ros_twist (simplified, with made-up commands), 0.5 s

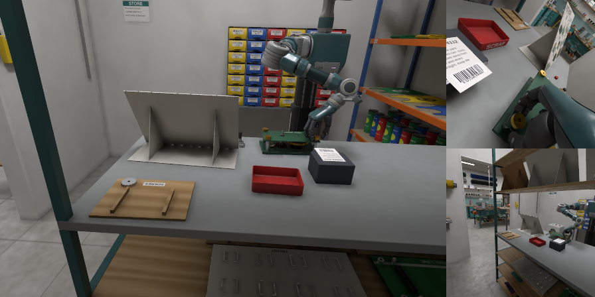R 521 -152 82, 0 1 -100, 11 -99 -1, 35, tips 14 22 124, 24 71 125, 6 71 125, -10 40 63, -22 39 57. Base. Camera 1528 -601 455, -92 5 -39, 5 100 2

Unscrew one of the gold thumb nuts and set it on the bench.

twist: {linear: {x: 0.001, y: -0.002, z: 0.001}, angular: {x: 0.00, y: -0.02, z: -1.99}}
gripper: {position: 0.034}
thumb: {thumb_x: 0.000, thumb_y: 0.000, thumb_z: 0.000}
index: {index_x: 0.000, index_y: 0.000, index_z: 0.000}
middle: {middle_x: 0.000, middle_y: 0.000, middle_z: 0.000}
ring: {ring_x: 0.000, ring_y: 0.000, ring_z: 0.005}
little: {little_x: -0.001, little_y: 0.000, little_z: 0.003}
cmd_vel: {linear: {x: 0.000, y: 0.000}, angular: {z: 0.000}}
